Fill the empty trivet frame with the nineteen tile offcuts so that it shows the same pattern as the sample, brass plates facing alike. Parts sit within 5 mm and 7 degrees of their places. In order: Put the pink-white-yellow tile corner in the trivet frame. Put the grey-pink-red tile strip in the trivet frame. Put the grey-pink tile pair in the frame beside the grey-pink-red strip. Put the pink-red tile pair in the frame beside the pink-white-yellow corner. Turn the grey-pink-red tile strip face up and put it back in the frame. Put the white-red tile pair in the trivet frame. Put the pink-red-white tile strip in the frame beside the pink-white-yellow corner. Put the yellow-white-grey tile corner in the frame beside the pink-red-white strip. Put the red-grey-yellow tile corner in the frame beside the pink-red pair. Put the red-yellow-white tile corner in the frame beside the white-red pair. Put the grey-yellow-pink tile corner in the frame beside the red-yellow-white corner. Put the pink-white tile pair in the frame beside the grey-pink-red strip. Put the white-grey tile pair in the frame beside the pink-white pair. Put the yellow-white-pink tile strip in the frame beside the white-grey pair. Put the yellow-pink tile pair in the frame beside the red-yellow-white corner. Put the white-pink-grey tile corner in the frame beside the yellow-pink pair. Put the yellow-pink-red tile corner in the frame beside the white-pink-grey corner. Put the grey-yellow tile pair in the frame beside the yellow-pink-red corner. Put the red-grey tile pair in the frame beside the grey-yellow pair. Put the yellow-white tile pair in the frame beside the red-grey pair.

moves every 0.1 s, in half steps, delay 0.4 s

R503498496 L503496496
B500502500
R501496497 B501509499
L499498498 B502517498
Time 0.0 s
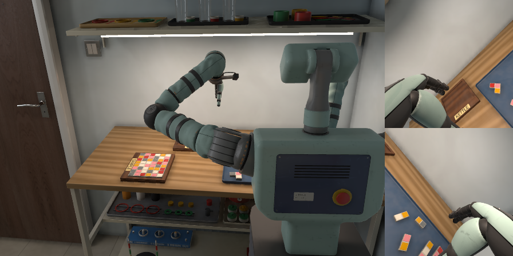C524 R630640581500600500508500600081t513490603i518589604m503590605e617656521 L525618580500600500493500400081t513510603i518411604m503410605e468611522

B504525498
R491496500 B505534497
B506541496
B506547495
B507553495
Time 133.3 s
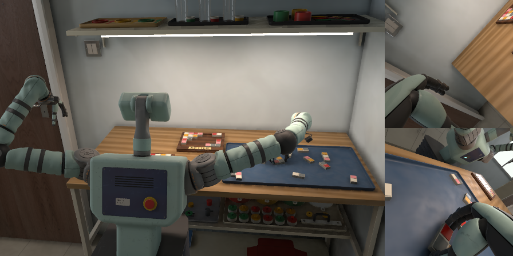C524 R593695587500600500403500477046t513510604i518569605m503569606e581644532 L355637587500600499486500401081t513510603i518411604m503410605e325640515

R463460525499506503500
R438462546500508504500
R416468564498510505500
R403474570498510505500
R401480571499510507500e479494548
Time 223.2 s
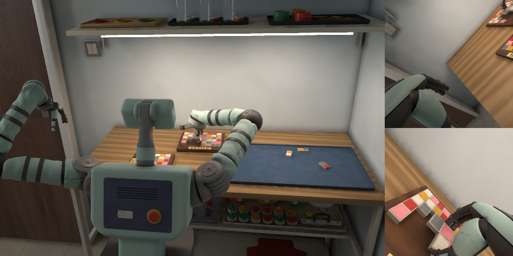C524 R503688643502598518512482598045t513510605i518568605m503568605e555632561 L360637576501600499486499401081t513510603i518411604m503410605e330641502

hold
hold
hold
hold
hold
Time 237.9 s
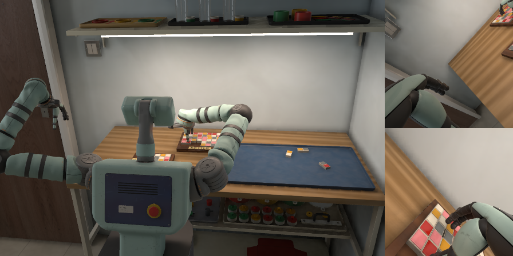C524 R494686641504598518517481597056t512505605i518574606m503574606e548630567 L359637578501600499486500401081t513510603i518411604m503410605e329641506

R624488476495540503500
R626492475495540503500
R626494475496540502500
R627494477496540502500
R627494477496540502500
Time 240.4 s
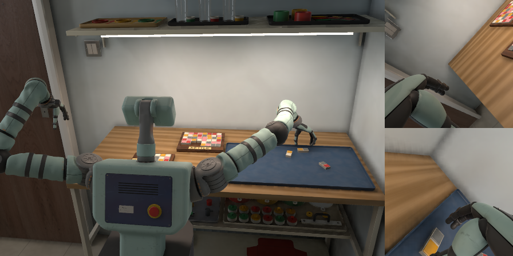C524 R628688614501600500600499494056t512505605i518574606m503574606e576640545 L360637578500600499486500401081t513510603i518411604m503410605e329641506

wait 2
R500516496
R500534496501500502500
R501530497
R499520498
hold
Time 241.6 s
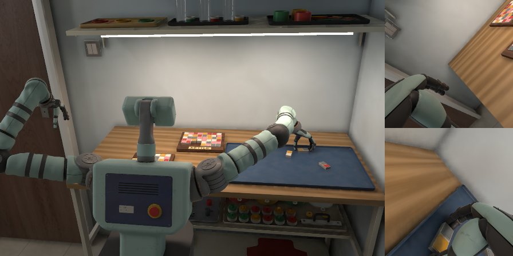C524 R627695614500600500600500494056t512505605i518574606m503574606e577643544 L360637578500600499486500401081t513510603i518411604m503410605e329641506

Ri500491500m500495500
Rt500504500m500495500
Rt500504500i500496500m500495500
Rt500503500i500499500m500499500
Rt501507499i500497499m500499499
Rt501510499i500495499m500498499
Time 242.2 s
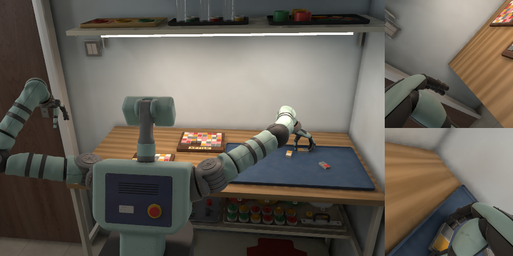C524 R627695614500600500600500494048t512508605i518568606m504569606e577643545 L360637578500600499486500401081t513510603i518411604m503410605e329641506

hold
R498488496t500510499i500493499m500495499
R496478496500502500500
R476470487500512500500
R449464478499528498500
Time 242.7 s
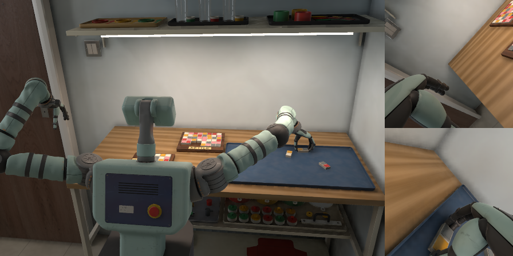C524 R627695614500600500600500494045t513510604i518567605m504568605e577643545 L360637578500600499486500401081t513510603i518411604m503410605e329641506

R415464469499548498500
R386468460499564498500
R376476461497572499500e467460523
R374482467497576499500
R375484473497578499500
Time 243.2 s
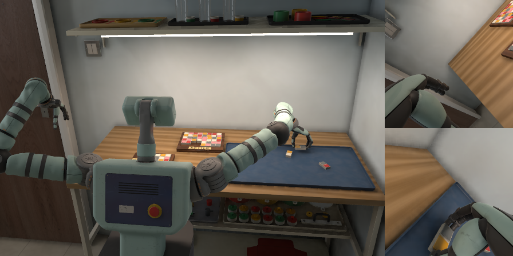C524 R619689611500600500598500478045t513509604i518567605m503567605e576637543 L360637578500600499486500401081t513510603i518411604m503410605e329641506

R376488479496578500500
R379490486496578502500
R383490493496578502500
R386492501496578502500e461502542
R389494506496578502500e466508539
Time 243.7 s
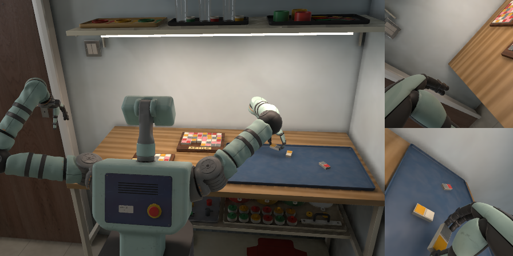C524 R586684603502600499561498421045t512509604i518567605m503567605e567628550 L360637578500600499486499401081t513510603i518411604m503410605e329640506

R393496513496578502500e475520535
R394498521497578504500e490536529
R399500530497578504500e503554528
R403498535499578503500
R406502540499578503500
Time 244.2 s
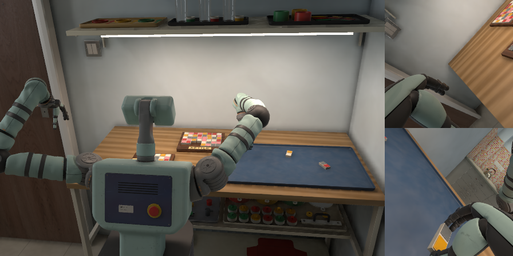C524 R554682604501600496491496400045t512509604i518567605m503567605e559629559 L360637578500600500486500401081t513510603i518411604m503410605e329641506

R406500549500578504500
R410502556500578504500
R413504563500578504500
R415508571501578506500
R418510574501576506500
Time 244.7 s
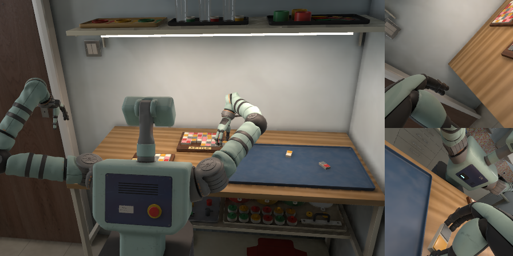C524 R527683615497600495427495432045t512509604i518567605m503567605e560643565 L360637578500600499486500401081t513510603i518411604m503410605e329641506

R436514565503564505500
R455518549502546504500
R477512525502526504500
hold
hold
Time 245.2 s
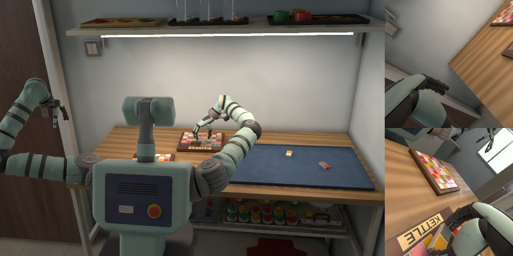C524 R504685634492600499400492496045t512509604i518567605m503567605e555650571 L360637578500600499486500401081t513510603i518411604m503410605e329641506

hold
hold
hold
hold
R503498496
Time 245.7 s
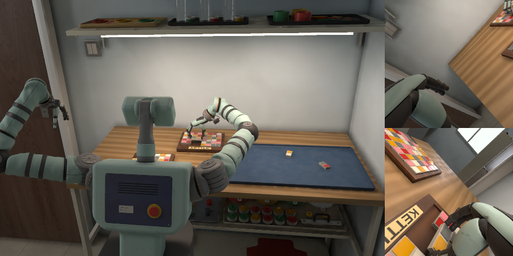C524 R500688639491600501401491512045t512509604i518567605m503567605e554652571 L360637578500600500486500401081t513510603i518411604m503410605e329641506

hold
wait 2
B497503500
B490513500
B482523500
B478528499
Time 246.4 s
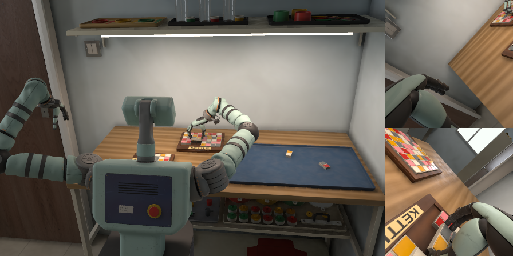C524 R500688639491600501401490512045t512509604i518567605m503567605e554652571 L360637578500600499486500401081t513510603i518411604m503410605e329641506

R490490494501500497500 B480525499
B488514500
R509506504t502511499i499493499m500497500
hold
hold
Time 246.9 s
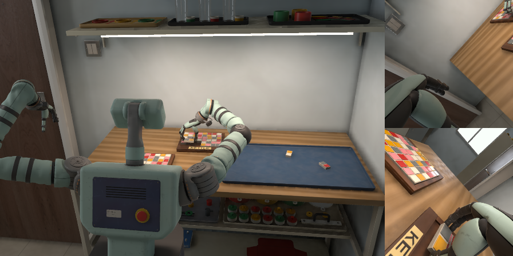C524 R487687631491600501401491512045t512509604i518567605m503567605e542652564 L346637570501600500486500401081t513510603i518411604m503410605e317641499

hold
hold
Rt500510499
hold
hold
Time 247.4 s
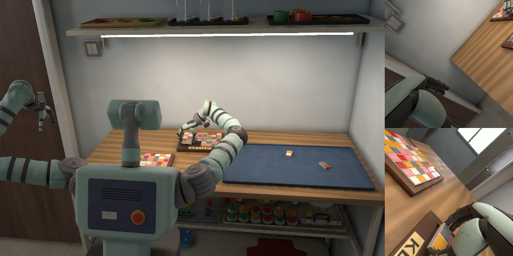C524 R487688632491600501401491512045t514510604i518567605m503567605e541652563 L347637571500600499486499401081t513510603i518411604m503410605e316641498

hold
R500498496514500497500
R499498494528500493500
R502500495524500495500
R503504496514500497500t499511499
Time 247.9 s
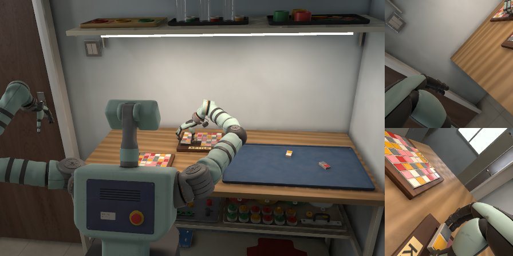C524 R487688632491600501401491512045t513509604i518567605m503567605e541652563 L347637570500600499486499401081t513510603i518411604m503410605e316641498

R501516497
R502522499502500499500
R501514497
hold
R498496496
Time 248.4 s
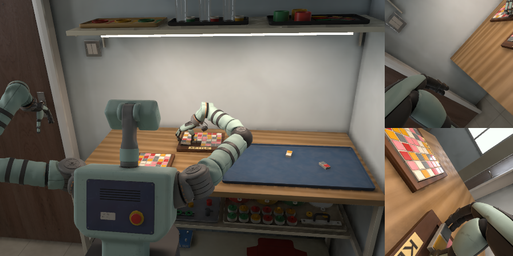C524 R487690632495598518401493511045t513510604i518567605m503567605e546653560 L346637570500600499486500401081t513510603i518411604m503410605e316641498

hold
R499498498
hold
hold
hold
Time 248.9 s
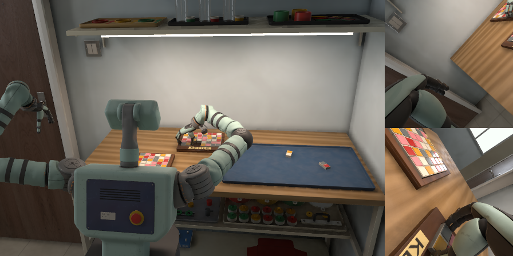C524 R486692632496598518401494511045t512510604i518567605m503567605e546654560 L346637570500600499486500401081t513510603i518411604m503410605e316641498

hold
Rt500508500i500495500
R501496497t500503500i500498500m500499500
Rt500499500i500501500m500501500
Rt500499500i500501500m500502500
Rt500498500i500502500m500502500
Rt500498500i500503500m500503500
Rt500496500i500505500m500505500
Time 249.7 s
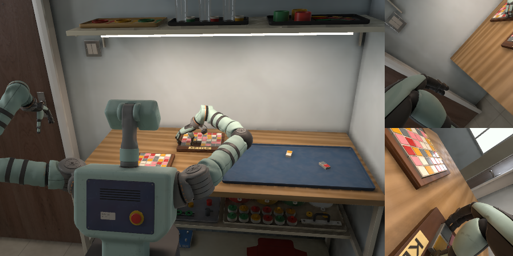C524 R486692632496598518401494511046t512509604i518567605m503567606e546654560 L346637570500600499486500401081t513510603i518411604m503410605e316641498

Rt500498500
hold
Rt501500500
hold
R499496498
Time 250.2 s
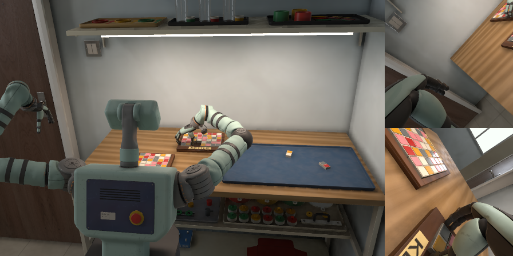C524 R486692632496598518401494511054t512505604i518572605m503572606e546654560 L346637570500600499486500401081t513510603i518411604m503410605e316641498

R496496497
R496496497
R497496499
R499494498
R501488497
R503476496
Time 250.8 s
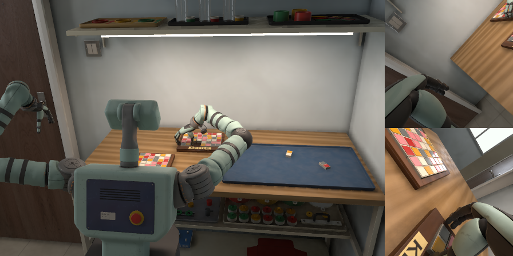C524 R486692632496598518401494511056t513505604i518573605m503573605e546654560 L346637570500600499486500401081t513510603i518411604m503410605e316641498

R501470497
R501478497
hold
hold
hold
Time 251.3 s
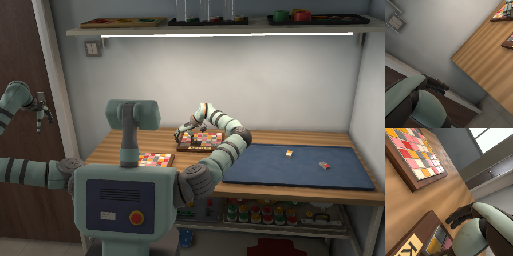C524 R485688632496598518401494511056t513505604i518573605m503573605e545652560 L346637570500600499486500401081t513510603i518411604m503410605e316641498

R522488480500484500500t500506500i500494500m500494500
R547478461500464500500t500512500i500489500m500489500
R575478445497444499500t500503500i500499500m500499500
R594482433496428497500t500507499i500496499m500498499
R600486432496422497500t500502500i500496500m500496500
R603490433496422496500t500504500i500495500m500495500
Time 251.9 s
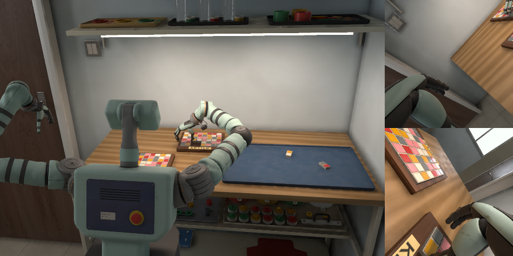C524 R489686629494598517400494502051t513507605i518570605m503571606e548651558 L346637570501600499486499401081t513510603i518411604m503410605e316641498

R605490437496422496500t500503500i500496500m500495500
R607490440496422496500i500499500m500499500
R606492443497422495500t500507499i500496499m500498499
R607494445497422495500t500499500i500500501m500499500
R611494449499422494500t500503500i500497500m500498500
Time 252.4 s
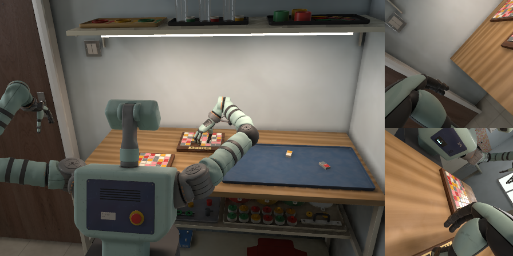C524 R514683611488599509421496439036t513515604i518563605m503564605e551645553 L347637570500600499486500401081t513510603i518411604m503410605e316641498

R615494452499422494500t500498500i500501500m500499500
R615494454499420494500t500499500
R617496457501420493500i500501500
R621498460502422495500
R623498464502422495500e540496446
